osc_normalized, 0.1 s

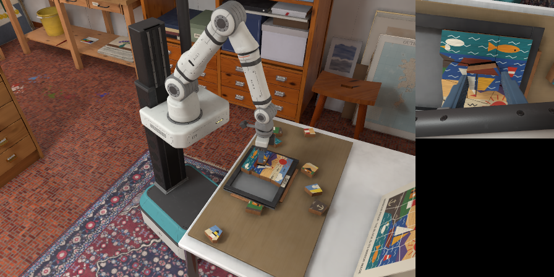R 446 99 77, 0 1 -100, -48 88 1, 51. Base. Camera 1089 -761 1078, -58 50 -65, 68 73 -4

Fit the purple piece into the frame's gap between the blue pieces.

[0.000, 0.000, -0.012, 0.000, 0.000, 0.000, 0.27, 0.000, 0.000, 0.000]
